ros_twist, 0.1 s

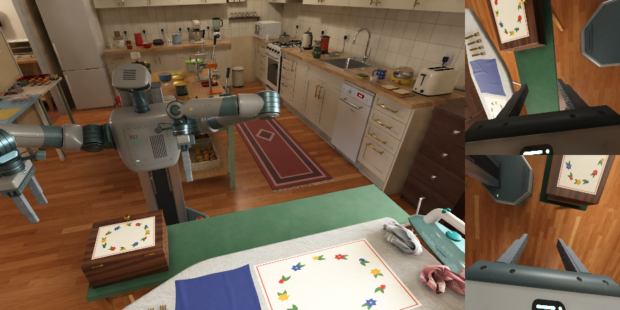R 455 -367 1035, 0 1 -100, 100 1 0, 79. L 414 147 1029, 38 -1 -93, -93 2 -38, 78. Base. Camera 1237 111 1633, -81 22 -54, 28 96 -3

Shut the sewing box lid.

finished: true
